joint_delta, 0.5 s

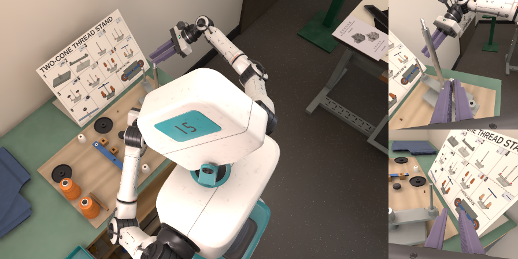R joints 32 52 -8 61 -79 74 -71, 592 -427 147, 56 63 -54, 75 -66 1, 24. L joints 37 -4 -52 105 -144 69 -3, 416 -232 207, 27 -81 -53, -95 -31 0, 7. Torso joints 394. Base. Camera -78 318 1334, 25 -41 -88, -84 -54 1

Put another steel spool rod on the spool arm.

L464467445479434467523493 B500500500
